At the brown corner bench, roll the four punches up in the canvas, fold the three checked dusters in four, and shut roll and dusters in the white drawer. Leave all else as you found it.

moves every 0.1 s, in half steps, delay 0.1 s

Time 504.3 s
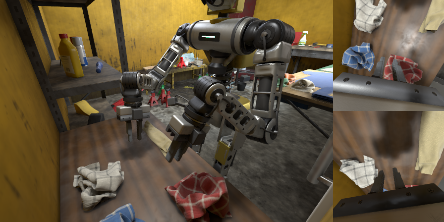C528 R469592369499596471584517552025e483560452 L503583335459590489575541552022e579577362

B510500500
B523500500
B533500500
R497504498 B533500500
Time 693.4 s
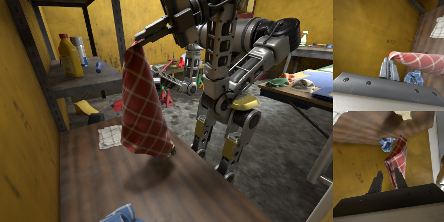C528 R478562396496524403600500496032e533582485 L484506348410541483537590525002e542552373

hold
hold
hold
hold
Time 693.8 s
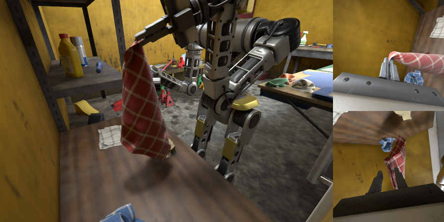C528 R478562396496524403600500496032e533582485 L484506348410541483537590525002e542552373

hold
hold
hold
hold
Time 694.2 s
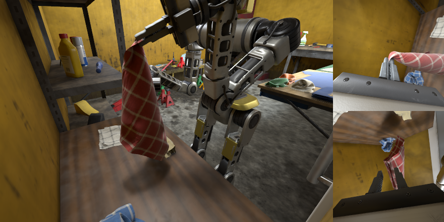C528 R478562396496524403600500496032e533582485 L484506348410541483537590525002e542552373

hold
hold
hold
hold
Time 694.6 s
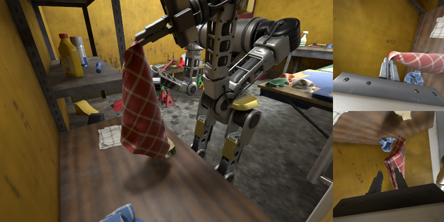C528 R478562396496524403600500496032e533582485 L484506348410541483537590525002e542552373

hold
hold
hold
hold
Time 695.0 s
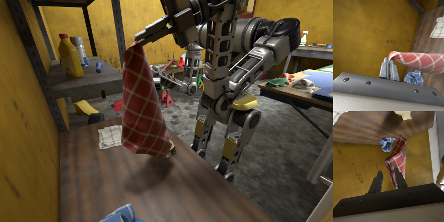C528 R478562396496524403600500496032e533582485 L484506348410541483537590525002e542552373

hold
R490500489498494499500
R480498479496488500500
R471498466496482500500 L498500499501498498500
R468498460496478500497 L500500500
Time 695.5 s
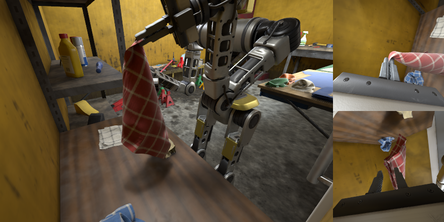C528 R475562393503522403600500503032e526580482 L484506347411541483537590525002e542552373

R468498457494476499500 L500500500500500500500
R472500457494476499500
R476498459496476500500
R481498462496478500497
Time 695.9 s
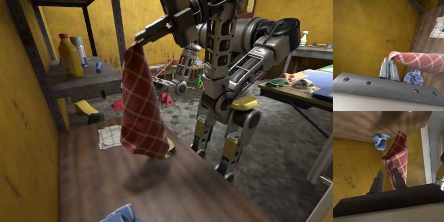C528 R469562383521518404598499521029e511575474 L484505347411542482537590525002e542552373

R486498466494480499500
R490500466496482500500
R492500467496484500500
R493500465497486498500
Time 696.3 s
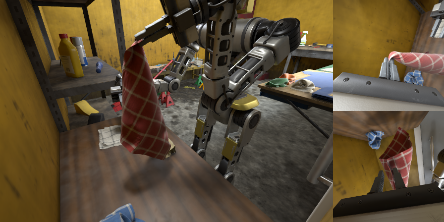C528 R466561376534515407594500535026e504569468 L484506347411542482537590525002e542552373

R498502466498488499500
R499504467498488499500
R503506469498488499500
R504506470498488499500
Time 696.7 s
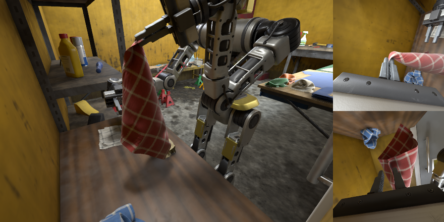C528 R465562369544512411590500544026e498562461 L484506347411542482537590525002e542552373

R506504475498490499500
R506502483498492499500
R505502491
hold
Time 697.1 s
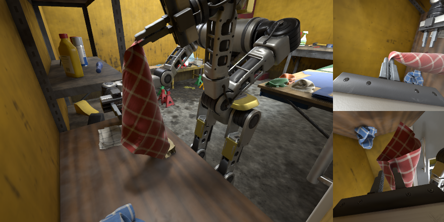C528 R466563363551510415586500552026e494555455 L484506347411542482537590525002e542552373

hold
hold
R502502497
R504502493
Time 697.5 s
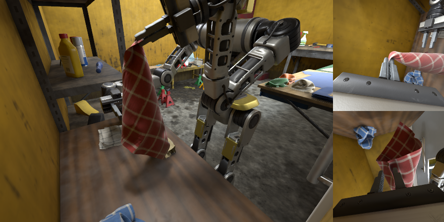C528 R467563363551510415586500552026e494555455 L484506347411542482537590525002e542552373

R508502486
R510502483
R513504482
R513504482
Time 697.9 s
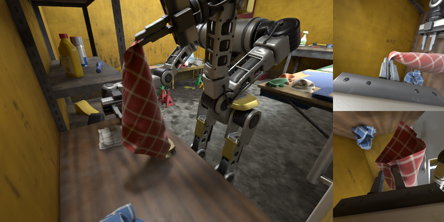C528 R469563360552510415586500552026e495555454 L484506347411542482537590525002e542552373

R513504482
R513504482
R509502485
R506500490
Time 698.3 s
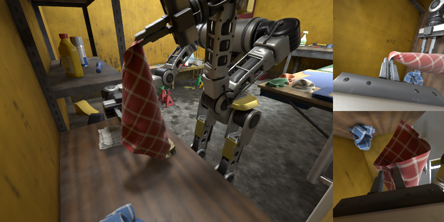C528 R472564356552510415586500552026e497554451 L484506347411542482537590525002e542552373

hold
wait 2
R500502500500500500486
R500502500500500500474
hold
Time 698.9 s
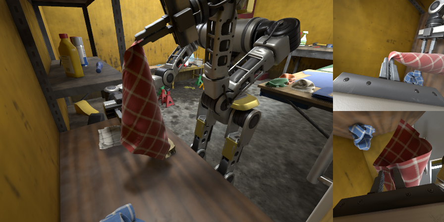C528 R472564355551510415586500552012e497554451 L484506347411542482537590525002e542552373

hold
hold
hold
hold
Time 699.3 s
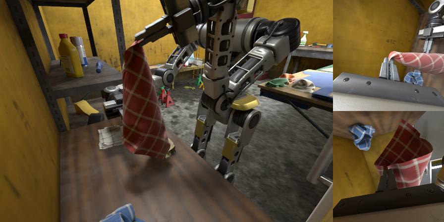C528 R472564355551510415586500552002e497554451 L484506347411542482537590525002e542552373

hold
R498496503498502503500 L499500502494502499500
R496490510499506506500 L501500503488506497500
R492484516500510512500 L500502504480510495500
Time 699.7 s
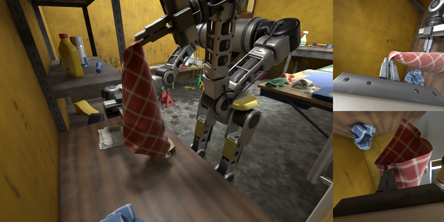C528 R472563356549511414587502550002e498556452 L484506348411542482538590520002e543552372

R489480522501514514500 L500502507474512493500
R489478522499514513500 L501500505472514492500
R491478523499514513500 L501500505472514492500
R491478523498514515500 L500502504470514491500
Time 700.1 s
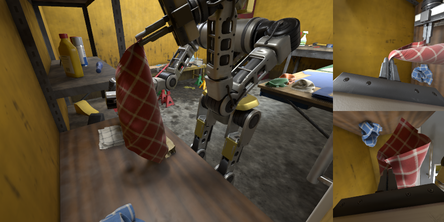C528 R470559360540515410590510542002e500561457 L484506349411543482544590500002e544553369

R491478523498514515500 L499502506469514493500
R489478522499514513500 L501500506471514494500
R489480522499514513500 L502502504472514492500
R492480521498514515500 L502502504472514492500
